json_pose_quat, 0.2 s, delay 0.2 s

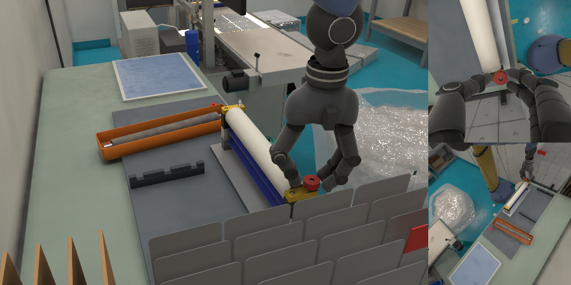R 619 -330 1031, 0 0 -100, -90 44 0, 30, tips 0 -27 176, 15 25 178, -15 26 178. Base. Camera 1008 55 1442, -39 -74 -54, -88 47 -2
{"arm": {"position": [0.619, -0.330, 1.031], "rotation": [0.001, 0.527, -0.850, 0.001], "gripper": 0.030, "thumb": [0.000, -0.027, 0.176], "index": [0.015, 0.025, 0.178], "middle": [-0.015, 0.026, 0.178]}, "base": [0.000, 0.000, 0.000]}

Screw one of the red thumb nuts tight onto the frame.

{"arm": {"position": [0.618, -0.329, 1.031], "rotation": [0.001, 0.810, -0.587, -0.002], "thumb": [0.000, -0.028, 0.176], "middle": [-0.015, 0.025, 0.178]}}
